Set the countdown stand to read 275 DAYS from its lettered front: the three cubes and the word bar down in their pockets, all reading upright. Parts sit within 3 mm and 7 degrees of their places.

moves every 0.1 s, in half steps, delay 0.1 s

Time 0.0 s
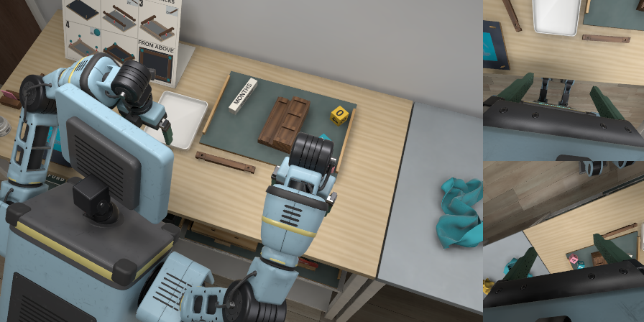C562 R524746356500600500411500545110e499729294 L432764411500600500589500455110e366745429

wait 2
R500502500 L500502500
Re503492494 Le497494503
Re503486492 Le496490504
Re504482490 Le494488503
Re506482489 L501504501e494488506
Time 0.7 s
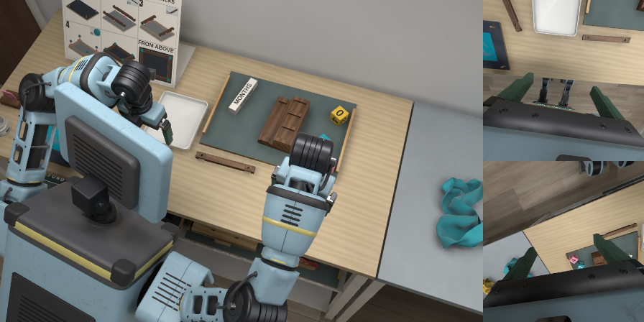C562 R524746356500600500411500545110e499728292 L432764411500600500589500455110e365744429

R501502501e507478487 Le493484504
Re507476487 Le491482506
Re506474486 Le491482506
Re507472484 Le491480506
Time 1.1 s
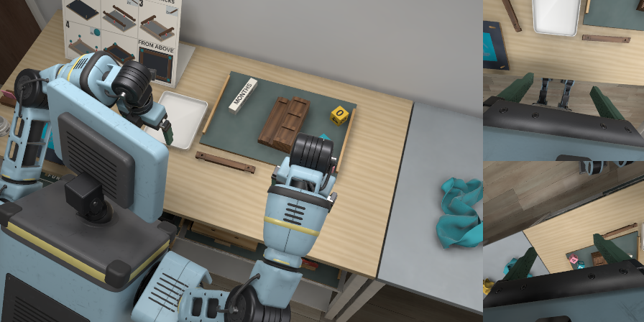C562 R524746356500600500411500545110e500723290 L432765411500600500589500455110e364741430

Re507470484 Le491478506
Re509470486 Le491478506
Re509470486 Le493476504
Re507470487 Le493476504
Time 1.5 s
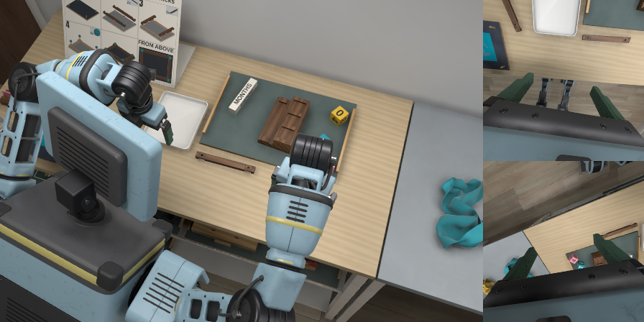C562 R524746356500600500411500545110e501717286 L432765411500600500589500455110e362736431

Re507470487 Le493478504
Re509470489 Le494478503
Re507470490 Le494476503
Re509472492 Le494478503
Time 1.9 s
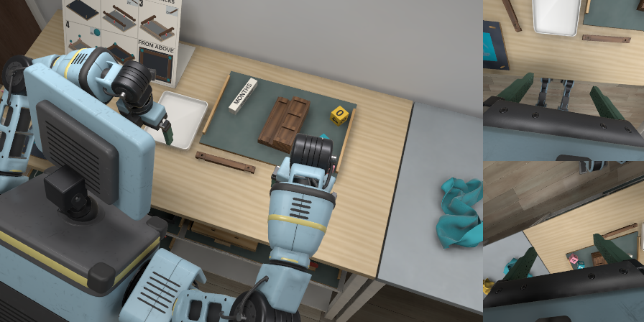C562 R524746356500600500411500545110e503710284 L432765411500600500589500455110e360731432

Re509472492 Le494478503
Re507470493 Le496478504
Re507470493 Le497478503
Re507470493 Le496476501
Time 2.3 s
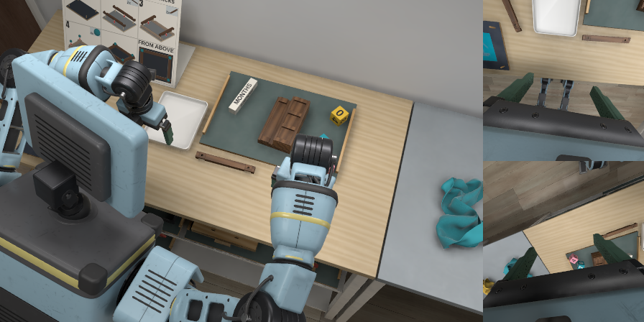C562 R524746356499600500411500545110e505704282 L432765411500600500589500455110e359726433

Re509472494 L500498500e496476501
Re507472496 Le499478501
Re506476497 Le499482501
R500498500e504482496 Le499486501
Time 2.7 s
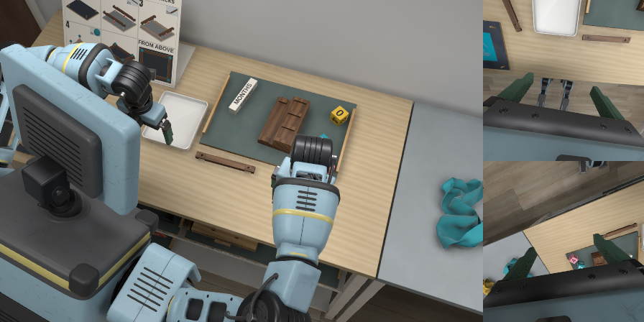C562 R525746356499600500411499545110e506698281 L432765411500600500589500455110e358721433

Re503488497 Le500488500
Re501490499 L500498500e500490500
R500498500 Le500494500
hold
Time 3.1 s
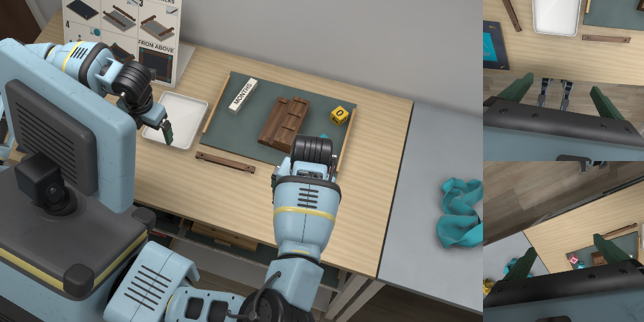C562 R525746356500600500411500545110e507694280 L432765411500600500589500454110e358719433

hold
hold
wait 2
R501500499
R507502496503498500500
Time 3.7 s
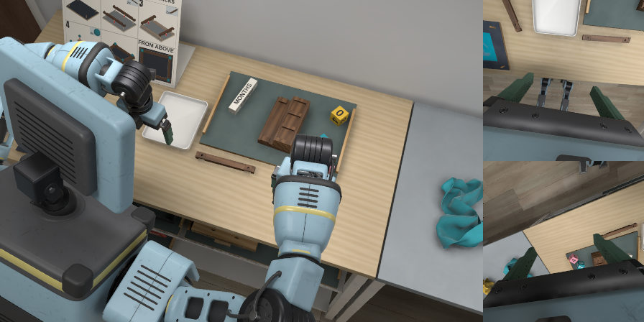C562 R525746356500600500411499545110e507694280 L432765411500600500589500454110e358718433

R514504492504498499500
R521504490507498499500e504510482
R527506487508498500500e504514476
R531510483510496499500e509522472
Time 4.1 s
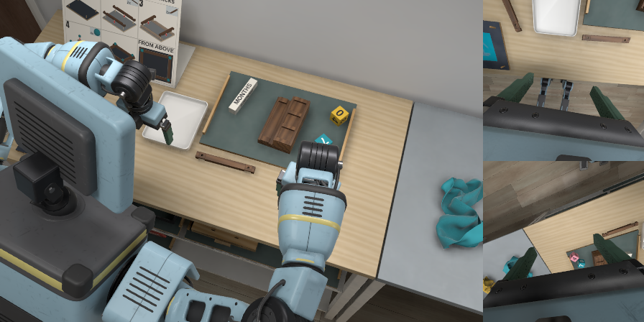C562 R528747354500600504410498544110e508696278 L432764411500600500589500454110e358718433

R535516482511494497500e510530468
R538520482513494499500e511534466
R541526482514492497500e513540465
R542530483514490497500e516546465
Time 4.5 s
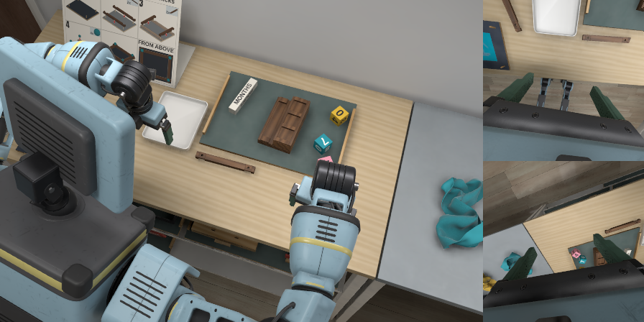C562 R536751350501599514408495540110e510702271 L432764411500600500589500454110e358718433

R541536487514488497500e517552466
R540542492516486496500
R537548497517484494500
R533552507517480494500e521570479
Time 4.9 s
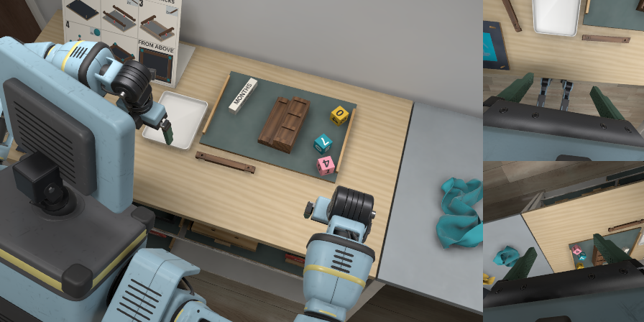C562 R545759347501597525405494530110e514713264 L432764411500600500589500454110e358718433

R528556517517476492500e524572490
R523560528516474490500e523574494
R514560542517470489500e525572509
R505558557516468487500e527574518
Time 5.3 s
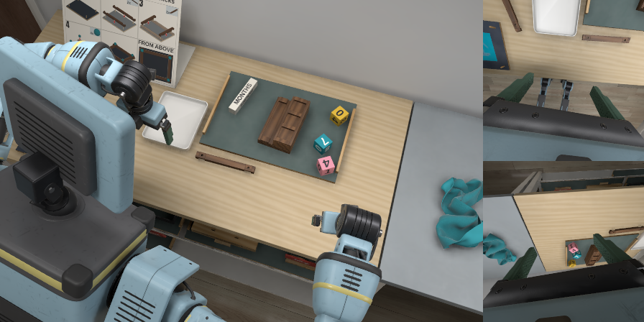C562 R551772352501593538401497511110e519729261 L432764411500600500589500454110e358718433

R497554568516464485500e527572527
R488548579516460482500e527564535
R477542590517458477500e525556548
R469534599517456475500e525552557
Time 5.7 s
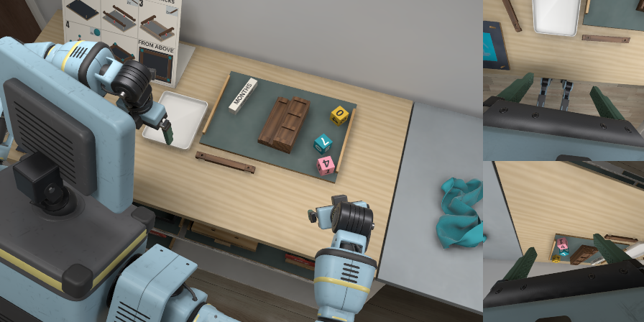C562 R550783367500587549402510483110e525744267 L432764411500600500589500454110e358718433

R461524603514452472500e524548567
R456514606514448466500e522528574
R450510606511444460500e518518575
R446502607509438452500e515510583
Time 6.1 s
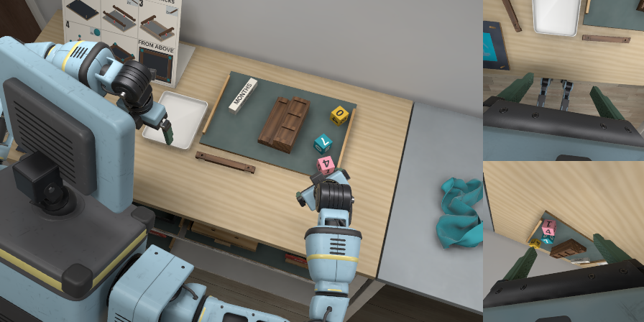C562 R542788389499582557419533452110e530754280 L432765411500600500589500454110e358718433

R444498603504436448500e512498592
R449498590500438446500e507490586
R450492583497436441500e503484582
R454486573497438438500e497476582
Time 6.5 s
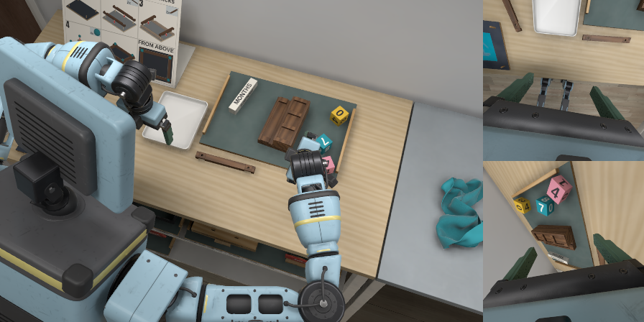C562 R530788411503580560469557424110e532754300 L432764411500600500589500454110e358718433

R459486566495440438500e494470574
R467484558492446441500e491468565
R473484549492450443500e488466559
R477482542492456446500e487464549
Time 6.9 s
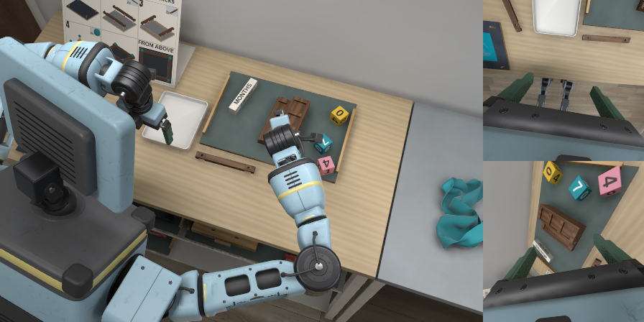C562 R522785425514580559531553421110e531748316 L432765411500600500589500454110e358718433

R481478538490460448500e486466548
R487480532492464452500e487470541
R489482528492468458500e486470531
R491478525493474462500e486468528
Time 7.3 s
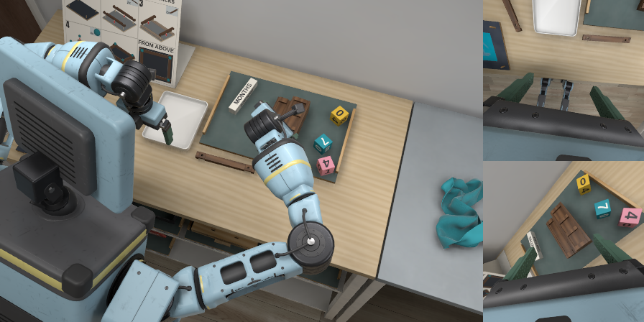C562 R518780433526576560569529433110e528741326 L432764411500600500589500454110e358718433

R491482520492478466500e487474524
R494482517493482470500e489478520
R496486513494486477500e491484514
R497490508496490484500e493486510
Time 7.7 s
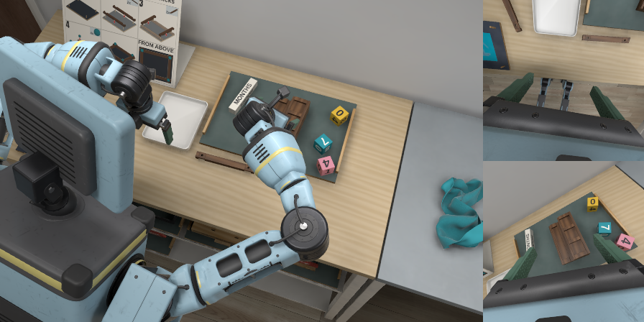C562 R517777437535572560583506445110e526735332 L432764411500600500589500454110e358718433

R500492506499494490500
R500498503
hold
R500500500500500500500
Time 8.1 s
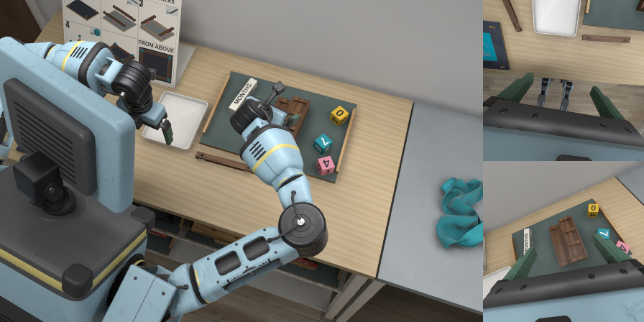C562 R516775438537571561585500448110e525733333 L432764411500600500589500454110e358718433

hold
R500500500500500500460
R494500506500500500460
R486500511500500500460
R470502527500500500461
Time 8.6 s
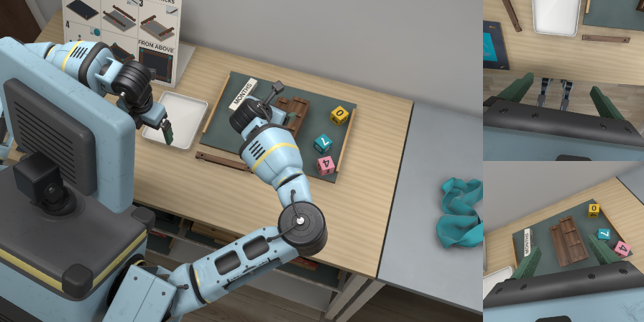C562 R516776439537571561586500448084e524733334 L432764411500600500589500454110e358718433

R455504545
R439516561
R429532568
R430548569
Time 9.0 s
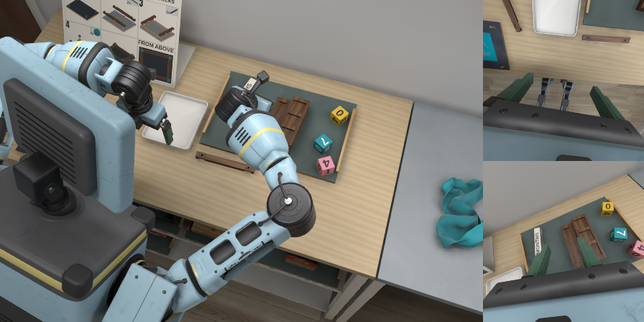C562 R505778450537571560585500448052e519733345 L432764411500600500589500454110e358718433

R435560565500498500500e446524573
R442570561
R447576555
R456580547
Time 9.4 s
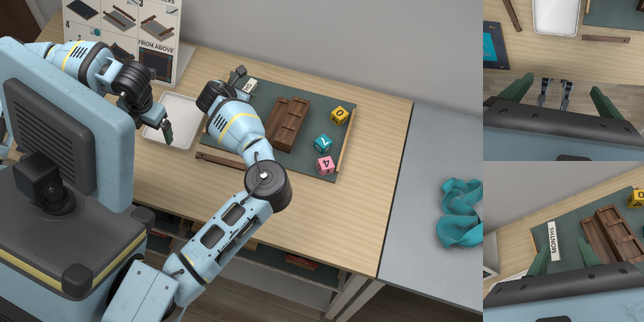C562 R492792464536571560586500449052e507739361 L432764411500600500589500454110e358718433

R466576537
R479558524
R490538510
R499520501
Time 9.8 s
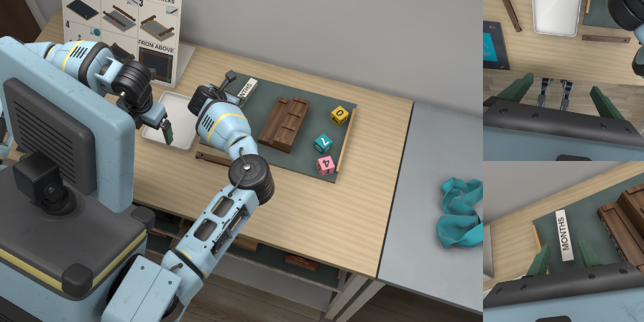C562 R485806471536571560586500449052e498749370 L432764411500600500589500454110e358718433

hold
hold
hold
R503508503
R507518507500502500500
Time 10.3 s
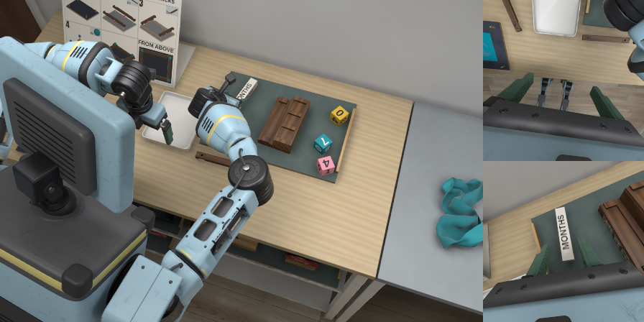C562 R485808471536571560586500449052e498750370 L432764411500600500589500454110e358718433

R508530509
R508536511
R507538513
R507530513501500501485
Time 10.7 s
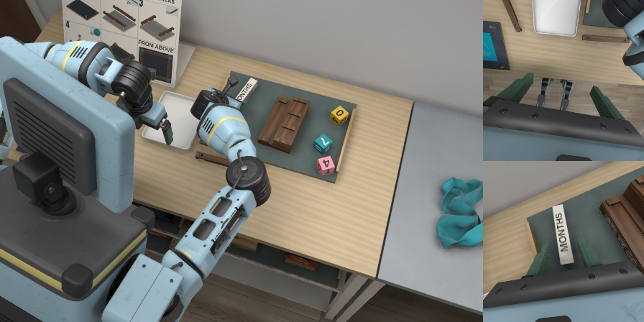C562 R487813472537571560585500448052e496754371 L432764411500600500589500454110e358718433

R504520507
R503512503500500500500
R501506501
hold
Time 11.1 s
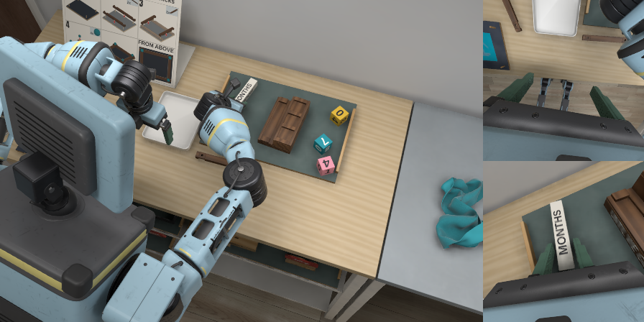C562 R488818474536571560585501448037e494758372 L432764411500600500589500454110e358718433

hold
R500500500500500500463
hold
hold
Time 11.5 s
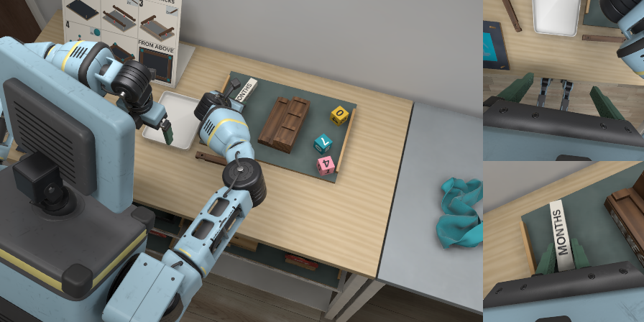C562 R488819474537571560585500448026e494758372 L432764411500600500589500454110e358718433

hold
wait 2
R500486500e501484501
R500468500
R500440494
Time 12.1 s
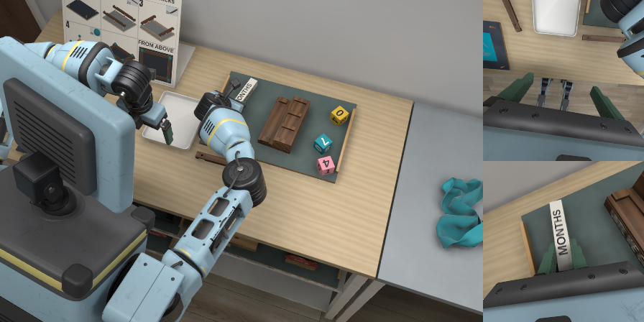C562 R488818474536571560585500448025e494757372 L432765411500600500589500454110e358718433

R501422487
R506418475
R507422459
R510428445
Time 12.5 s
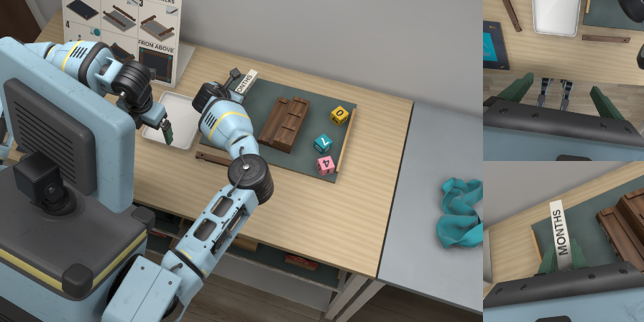C562 R488803471536571560585500448025e499748369 L432764411500600500589500454110e358718433

R513434436e550454451
R512442438e543456455
R510450448e533464459
R506468463
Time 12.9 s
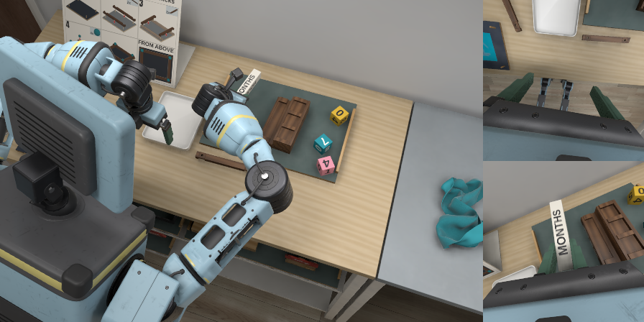C562 R491788459536571561585500448025e508738359 L432764411500600500589500454110e358718433

R504480479
R501492490
hold
R500500500
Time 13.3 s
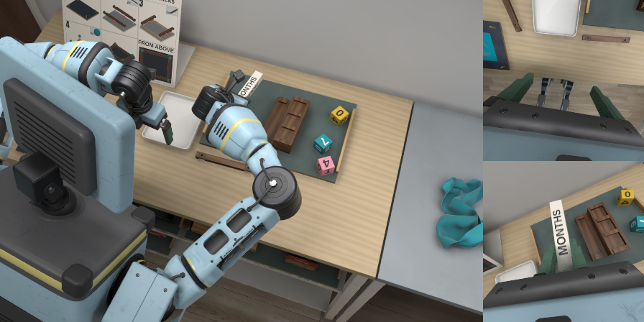C562 R491783453536571560585500448025e512735355 L432764411500600500589500454110e358718433

hold
hold
B502497495
B506492485
B509487474
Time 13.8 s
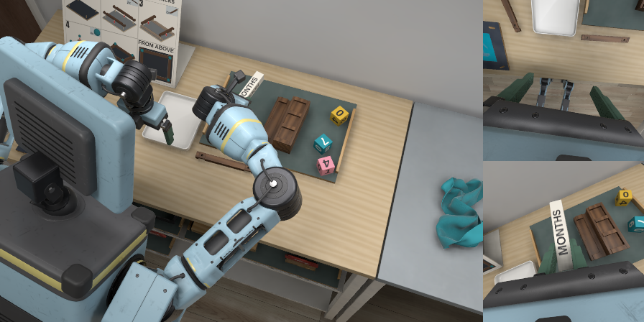C562 R493783452537571560585500447025e512735355 L433764410500600500589500454110e359718433

B513482463
B516477454
B519472446
B521468440
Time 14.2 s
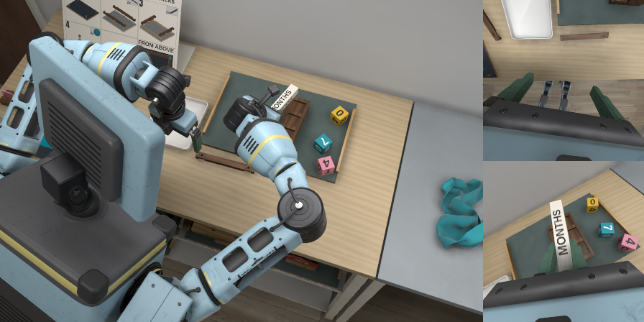C562 R519783440544571555578500437025e525735342 L455764405500600500582500443110e381718437

B523465433
B524463430
B524462428
B524462427
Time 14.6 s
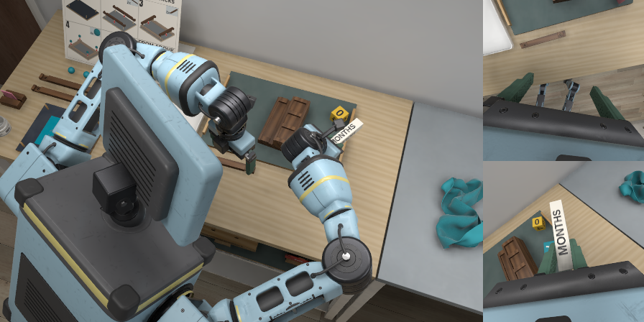C562 R561783411554571545564500423025e546735315 L491764390500600500569500428110e423718436

B524463427
B524464430
B523466434
B521469440
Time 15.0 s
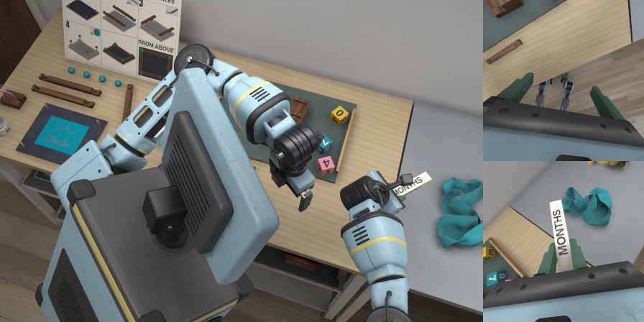C562 R597783372563571532546500411025e561735281 L524764367500600500552500415110e468718426

B518473448
B515477456
B512482465
B509488475
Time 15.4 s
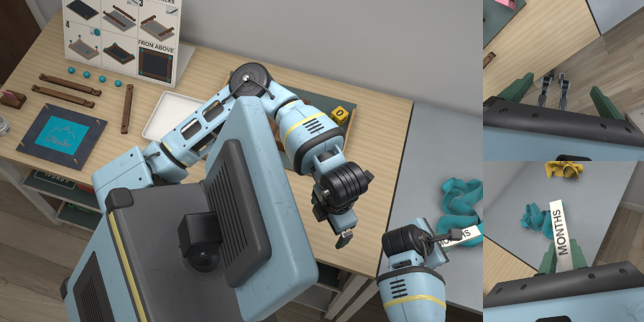C562 R617783340567571523532500405025e568735254 L544764346500600500538500408110e499718412

B505493486
hold
hold
hold
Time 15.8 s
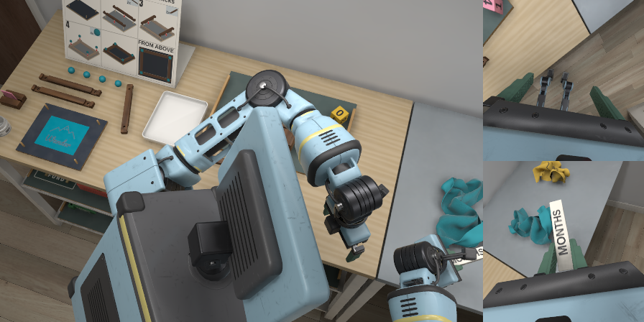C562 R620783332567571520528500404025e569735246 L548764341500600500535500406110e509718407

hold
hold
hold
hold
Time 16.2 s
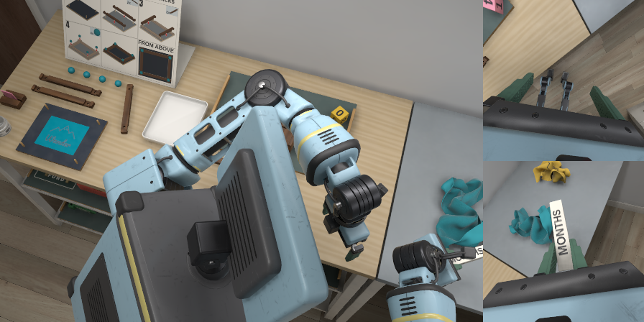C562 R620783332567571520528500404025e569735246 L548764341500600500535500406110e508718407

R491500508506498503500 L501500510497498497460
R483500520511494506500 L504500521493496496460
R466500537518490510500 L506500542490492493460
R450500555528488514500 L508500562487488490461
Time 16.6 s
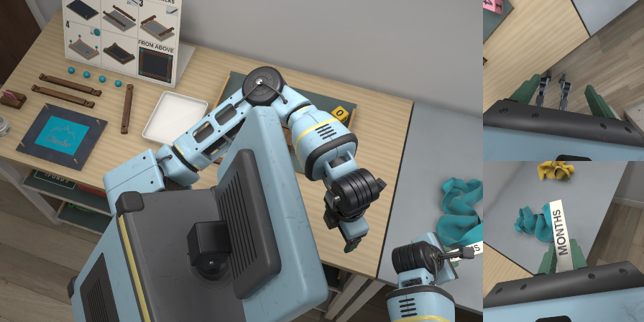C562 R618783335565572526531507405025e569735245 L548764344502600497537496407080e507719410

R435500570531486517500 L512500581483486489500
R425500580531484517500 L514500593482486487500
R419498586532484516500e503520523 L514500599482486487500e430526572
R416498586532484516500 L515500600483486489500
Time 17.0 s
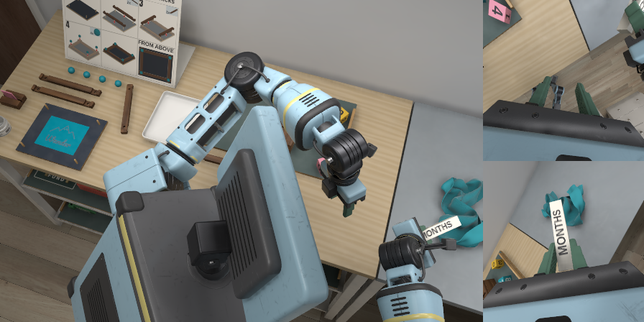C562 R603783351552570549538532413025e570740247 L551764362512598485546481413048e496725426

R416496586531484517500 L514498599484486487500
R419496583531486517500 L514500599484486487500
R418498585532486516500 L515504600483486489500
R416500583532484516500 L517510596483486489500
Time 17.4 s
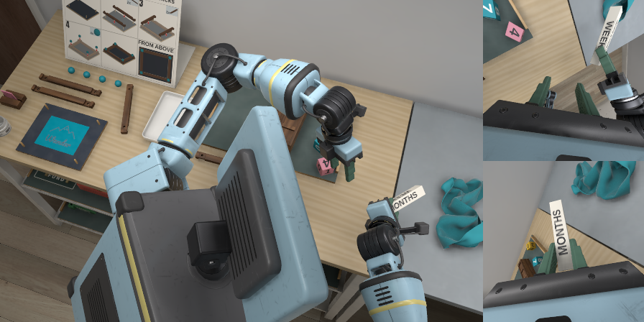C562 R585782370537562569541556428025e571746254 L555764384523594474552466422048e481732438

R416502583532484516500 L518520586484486487500
R419504580531484517500 L518530575484486487500
R430504569530486516500 L515534552487488490500e465522515
R443502556531486514500 L513532533490492493500
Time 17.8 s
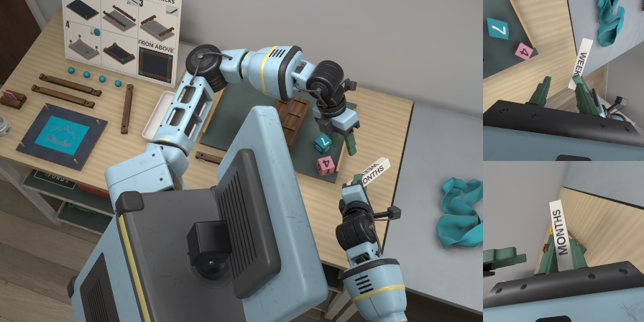C562 R568783387522547586540576448025e569758263 L559769402534588466556452432048e470740445

R460502537525488511500 L510522513496496496500
R476502521516492507500 L506516503499498499500
R489500511507498504500
hold
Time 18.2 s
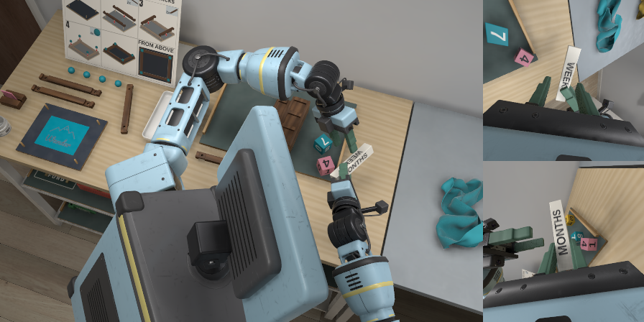C562 R560783395512534593537585464025e566769268 L561774404537586464556448435048e467742446

R500500500500500500500
hold
L501502499
L504508493
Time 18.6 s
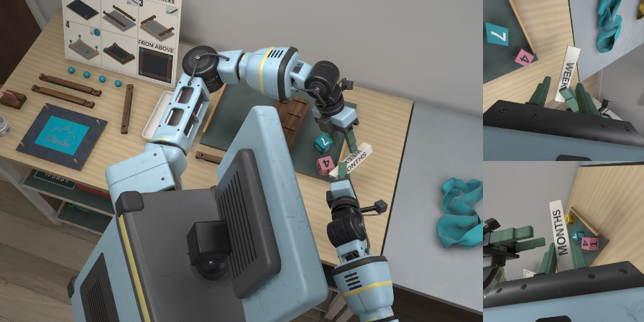C562 R560783395512534593537586464025e566770268 L561774404537586464556448436048e467742446

L511516486
L517526480501500499500
L518534479
L517536480
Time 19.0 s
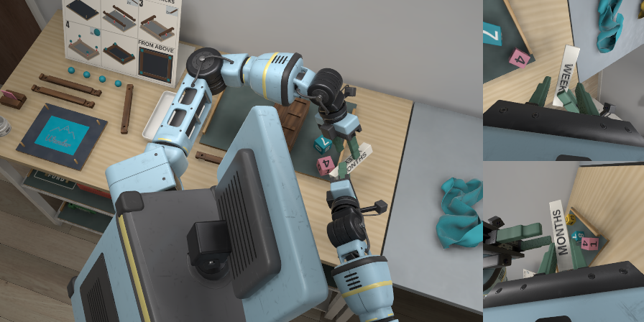C562 R560783395512534593537586464025e566770268 L564778401538586464556448435048e470744445

L516534485500500500490
L511524492
L506516494
hold
